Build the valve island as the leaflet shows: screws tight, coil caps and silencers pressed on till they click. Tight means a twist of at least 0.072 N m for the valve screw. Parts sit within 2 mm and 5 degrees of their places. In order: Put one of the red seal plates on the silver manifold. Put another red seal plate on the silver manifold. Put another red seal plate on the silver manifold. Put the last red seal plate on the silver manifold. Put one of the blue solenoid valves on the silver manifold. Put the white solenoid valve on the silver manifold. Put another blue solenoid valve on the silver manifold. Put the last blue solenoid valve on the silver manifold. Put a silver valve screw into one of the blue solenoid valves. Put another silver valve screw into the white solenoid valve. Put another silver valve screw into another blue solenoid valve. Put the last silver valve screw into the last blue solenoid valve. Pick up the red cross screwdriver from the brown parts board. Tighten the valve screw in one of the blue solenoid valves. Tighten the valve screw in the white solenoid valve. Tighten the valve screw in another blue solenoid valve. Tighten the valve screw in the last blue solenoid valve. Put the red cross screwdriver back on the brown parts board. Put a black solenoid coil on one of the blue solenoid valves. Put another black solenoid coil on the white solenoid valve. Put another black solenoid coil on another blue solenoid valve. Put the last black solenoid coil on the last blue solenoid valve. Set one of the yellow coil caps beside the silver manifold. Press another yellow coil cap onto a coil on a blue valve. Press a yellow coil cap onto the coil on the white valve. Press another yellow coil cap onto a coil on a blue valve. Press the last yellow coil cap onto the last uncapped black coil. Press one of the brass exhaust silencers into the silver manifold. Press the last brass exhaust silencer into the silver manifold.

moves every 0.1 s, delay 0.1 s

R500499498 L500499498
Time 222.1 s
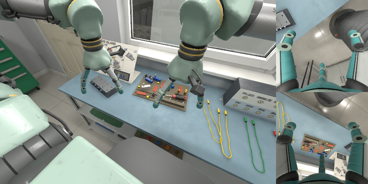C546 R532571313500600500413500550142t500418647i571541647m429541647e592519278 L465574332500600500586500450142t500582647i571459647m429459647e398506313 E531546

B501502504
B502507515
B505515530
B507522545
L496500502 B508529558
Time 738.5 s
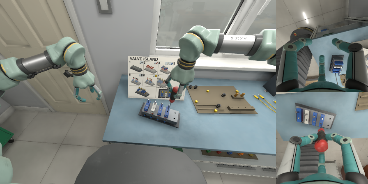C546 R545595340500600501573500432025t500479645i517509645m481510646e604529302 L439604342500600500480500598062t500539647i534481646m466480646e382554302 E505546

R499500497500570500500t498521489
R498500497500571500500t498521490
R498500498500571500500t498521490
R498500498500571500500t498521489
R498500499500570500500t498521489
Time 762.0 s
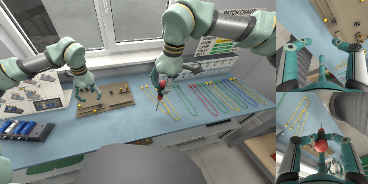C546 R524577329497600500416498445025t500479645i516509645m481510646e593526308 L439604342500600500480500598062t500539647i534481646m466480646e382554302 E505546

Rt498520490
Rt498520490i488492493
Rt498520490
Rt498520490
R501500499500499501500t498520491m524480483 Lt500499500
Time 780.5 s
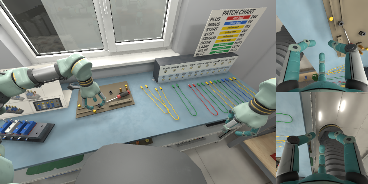C546 R601613304500600500478500403041t500471647i525514647m475514646e644555247 L441615338500600500455499589042t500528646i525486647m475485647e381559301 E505546

L484485472
L491492485
hold
hold
hold
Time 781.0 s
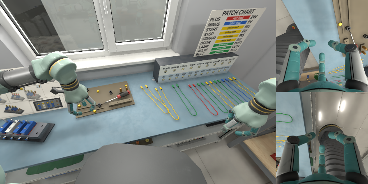C546 R601613304500600500478500403041t500471647i525514647m475514646e644555248 L434609326500600500455500590042t500528646i525486647m475485647e373556293 E505546

hold
B500501502
B500503509
B500507521
B500512535
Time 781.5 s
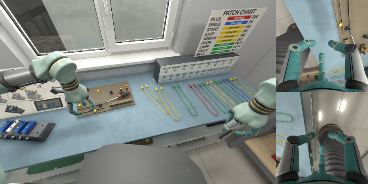C546 R601613304500600500478500403041t500471647i525514647m475514646e643555248 L434609326499600500455500590042t500528646i525486647m475485647e373556293 E505546

B500517547
B500520558
B500523567
B499525574
B499527578
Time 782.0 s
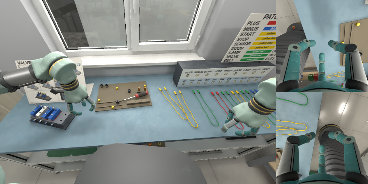C546 R600613304500600500478500403041t500471647i525514647m475514646e641555252 L434609326499600499455500589042t500528646i525486647m475485647e370556289 E505546

L500498498 B499527579
B499527578
B499525574
B500523567
B500520559
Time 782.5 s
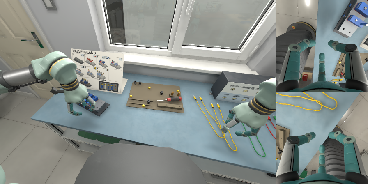C546 R601613303500600500478500403041t500471647i525514647m475514646e644555247 L435609326500600500455500589042t500528646i525486647m475485647e373556292 E505546

B500517548
B500513536
B500508522
B500503511
B502502509
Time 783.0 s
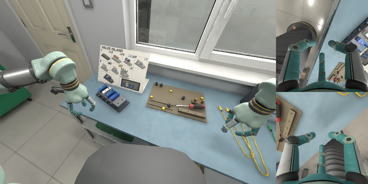C546 R601613304500600500478500403041t500471647i525514647m475514646e645555247 L435609326500600500455500589042t500528646i525486647m475485647e374556293 E505546

B504505519
B507509533
B510513546
B512517557
B513519566
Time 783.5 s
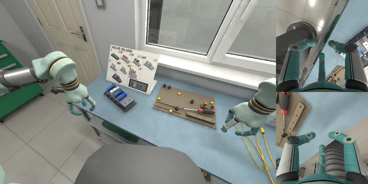C546 R600613304499600500478500403041t500471647i525514647m475514646e641555252 L434609327499600500455500590042t500528646i525486647m475485647e370556292 E505546

B514521573
B515522577
B516523579
B515522578
B515522575
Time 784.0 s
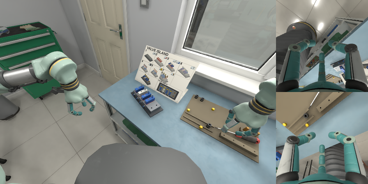C546 R601613304500600500478500403041t500471647i525514647m475514646e644555248 L434609326499600500455500589042t500528646i525486647m475485647e373556293 E505546

B514520569
B512517561
B510514551
B508511539
B505507525
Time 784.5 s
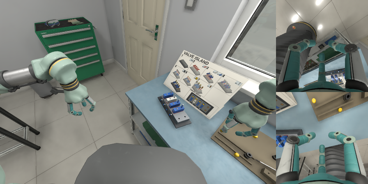C546 R601613303500600500478500403041t500471647i525514647m475514646e645555247 L435609326500600499455500589042t500528646i525486647m475485647e374555292 E505546

B502503511
hold
hold
hold
hold
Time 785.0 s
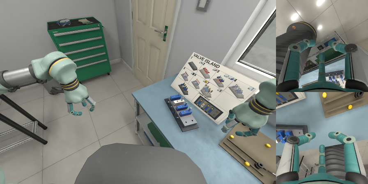C546 R601613304500600500478500403041t500471647i525514647m475514646e644555248 L434609326500600500455500589042t500528646i525486647m475485647e373556293 E505546

hold
hold
hold
hold
E493500
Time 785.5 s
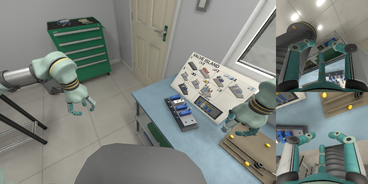C546 R601613304500600500478500403041t500471647i525514647m475514646e644555248 L434609326500600500455500589042t500528646i525486647m475485647e373556293 E505546

E471500
E438500
E404500
E381500
E376500
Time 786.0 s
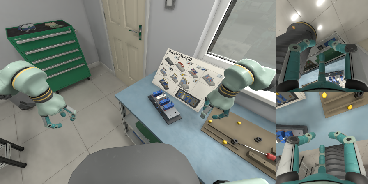C546 R578613327500600500504500400041t500471647i525514647m475514646e634555284 L412609306500600499434500575042t500528646i525486647m475485647e361556258 E490546

E390500
E421500
hold
hold
hold
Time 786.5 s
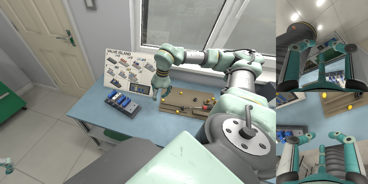C546 R526613352500600500548500412041t500471647i525514647m475514646e595555339 L387609258500600499407500537042t500528646i525486647m475485647e363556193 E463546

hold
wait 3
R508501509t500502499i496498498m502499499
R516503520t500508497i489494495m510494496
R525506534500499500500t500503499i496498499m503498499
R530509541t500508497i490494496m510494496
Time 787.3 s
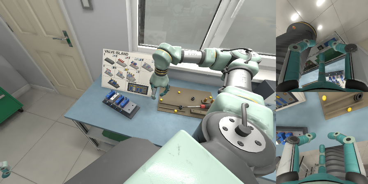C546 R527614355500600500549500413034t500474646i521512645m478513645e596555339 L386609257500600499407500536042t500528646i525486647m475485647e364556191 E462546

R533512546t500499501i501500501m500500501
R534514548501499500500t500505499i494496498m507496498
R532515548t500495502i507504503m494504503
R531517548501499500500t500496502
R530518548501498499500m493504503
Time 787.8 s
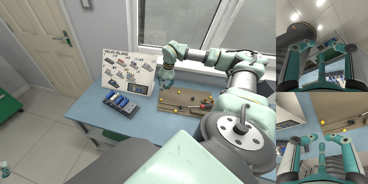C546 R541620376499600499551500414022t500479645i516509644m484509644e599556336 L386609257500600499407500536042t500528646i525486647m475485647e363556191 E462546

R530519548
R529519548
R529519547501499500500
R528519546
R526520543501499500500
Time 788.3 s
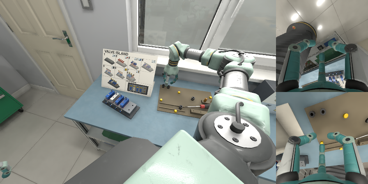C546 R554629399500600499552499415035t500474647i522513646m478513647e592559341 L386609257500600499407500536042t500528646i525486647m475485647e363556191 E462546

R518522530
R509521515
R502514503
R500505499
hold
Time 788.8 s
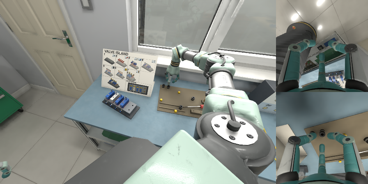C546 R562639411500600499553500415035t500474647i522513646m478513647e583564346 L386609257500600499407500536042t500528646i525486647m475485647e364556190 E462546

hold
hold
hold
hold
R500505497
R500512495
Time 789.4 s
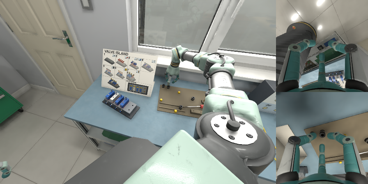C546 R561639411500600500553500415035t500474647i522513646m478513647e583564346 L386609257500600499407500536042t500528646i525486647m475485647e364556191 E462546

R499518494
R499519496
R499517498
R500514498
R500510499
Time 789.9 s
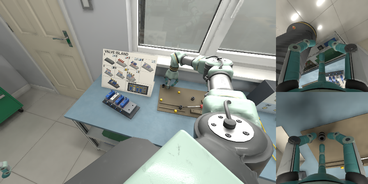C546 R561647410500600501553501415035t500474647i522513646m478513647e584567346 L386609257500600499407500536042t500528646i525486647m475485647e364556191 E462546

hold
hold
hold
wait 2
R501498499
hold
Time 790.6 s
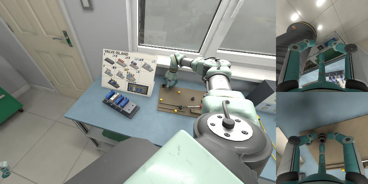C546 R561649410500600501553501415035t500474647i522513646m478513647e583568346 L386609257500600499407500536042t500528646i525486647m475485647e364556191 E462546

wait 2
R502498499t500505500i497498501m505497500
R503498499
Rt500505500i496498500m505497500
Rt500505500i495497500m505497500
Rt500505500i495497500m505497500
Rt500505500i495497500m505497500
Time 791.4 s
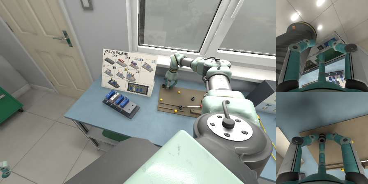C546 R561649410501600501553501416022t500481647i517510647m484509647e583568346 L386609257500600499407500536042t500528646i525486647m475485647e364556191 E462546

Rt500501500i495497500m503498500
Rt500503498i495498497m504497497
Rt500507497i491495495m508495495
Rt500508497m509495495
R502498500499500501500t500507497
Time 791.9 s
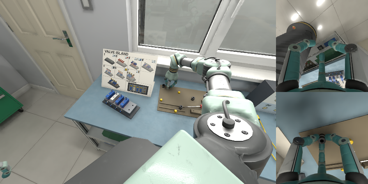C546 R561649410501600501554501416017t500483647i514509647m486508647e583568346 L386609257500600499407500536042t500528646i525486647m475485647e364556191 E462546

R502496499
R501485498
R499473493i493495496
R490468478
R481472460
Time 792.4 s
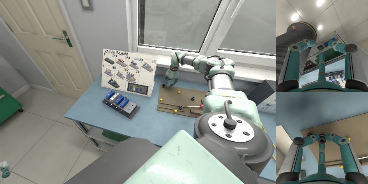C546 R561645410500600501554501416017t500483647i514509647m486508647e584566345 L386609257500600499407500536042t500528646i525486647m475485647e364556191 E462546

R475478447
R473481443
R472483442499499500500
R470484444
R465484448
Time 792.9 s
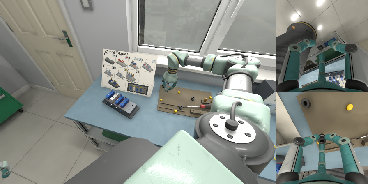C546 R550635386500600501554501416017t500483647i515509647m486508647e597560337 L386609257500600499407500536042t500528646i525486647m475485647e363556191 E462546

R459483453e497495504
R451484461
R445484470500499500500
R441487483
R439488493
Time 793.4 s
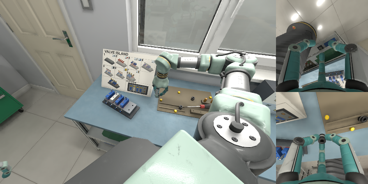C546 R529628368501600501555500416017t500483647i515509646m486508647e595559339 L386609257500600499407500536042t500528646i525486647m475485647e363556191 E462546

R438489503499499501500
R438490509
R438491513
R438492514
R438492515
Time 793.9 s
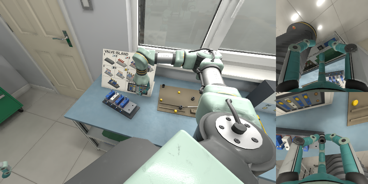C546 R501624371500600500556500417017t500483647i515509646m486508647e572561351 L386609257500600499407500536042t500528646i525486647m475485647e364556191 E462546

R439492514
R439491515501499500500
R439491514i494494496m509496496
R439491514
R441492514
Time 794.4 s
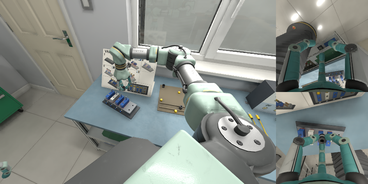C546 R473621377501600500556499417017t500483647i515508646m487508647e543560357 L387609257500600499407500536042t500528646i525486647m475485647e364556191 E462546

R450496512
R461500509501499501500
R478507505
R491512502t500506497i493496497m506496497
R500511500t500505498i494497498m504496498
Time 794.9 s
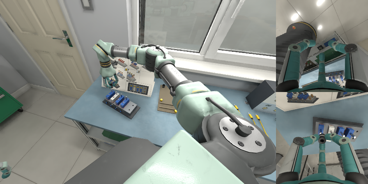C546 R454622382500600500557500418017t500483647i516508646m487508646e520559355 L387609257500600499407500536042t500528646i525486647m475485647e364556191 E462546

hold
hold
Ri495496497
hold
hold
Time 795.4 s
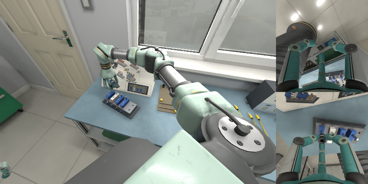C546 R454624382500600501557500418017t500483647i515508647m486508647e519561355 L387609257500600499407500536042t500528646i525486647m475485647e364556190 E462546

hold
hold
R502499500
hold
hold
R502498499
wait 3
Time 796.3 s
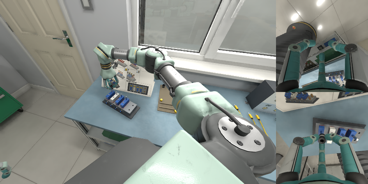C546 R454624382500600501557500418017t500483647i515508646m486508647e520561355 L387609257500600499407500536042t500528646i525486647m475485647e364556190 E462546

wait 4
R501499499
R500500499501500500500
R498502499503500501500
R497502498503500501500
hold
R500500499i496496498m506497497
R501502500
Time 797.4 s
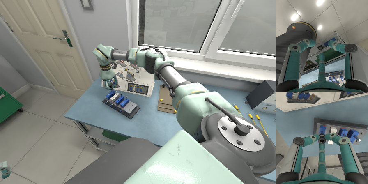C546 R453625382499600503557503418017t500483647i515508646m486508647e520562355 L387609257500600499407500536042t500528646i525486647m475485647e364556190 E462546

R502505500
R502506500
R501506499
R501505499
R501505499
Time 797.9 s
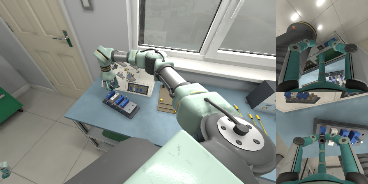C546 R453627382499600503557503418017t500483647i516508647m487508647e520563354 L387609257500600499407500536042t500528646i525486647m475485647e364556190 E462546

R501505499
R501506499
R501506499i495497498m504496497
R501505499
R501505499
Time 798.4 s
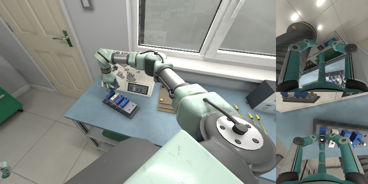C546 R453631382499600503557503418017t500483647i516508647m487508647e519565354 L387609257500600499407500536042t500528646i525486647m475485647e364556190 E462546

R501505499
R501505499
R501504499
hold
hold
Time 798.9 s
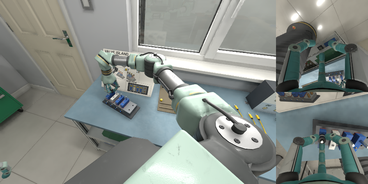C546 R453634382499600503557503418017t500483647i515508647m486508646e519567354 L387609257500600499407500536042t500528646i525486647m475485647e364556190 E462546

hold
Rt500503499i498498499m503498499
Rt500501500i499500500m501500500
Rt500498500i501501500m499501500
Rt500497500i503501500m497501500
Rt500496500i504502500m496502500
Rt500496500i504502500m496502500
Ri502502500m497502500
hold
